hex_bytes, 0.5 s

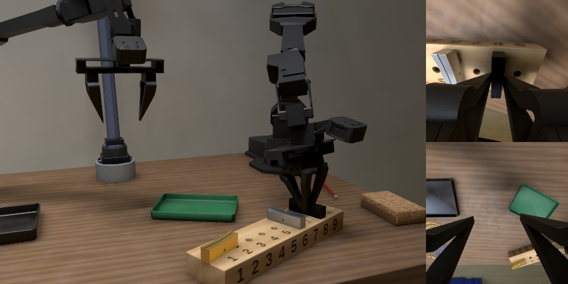R -168 95 747, -3 100 5, 93 1 38, 66. L 160 239 666, 13 98 -16, 73 1 68, 15. Camera 292, 0 19 98, 100 1 0

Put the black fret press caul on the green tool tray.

8008008008008008000007DF8057257EB81D80CEDB
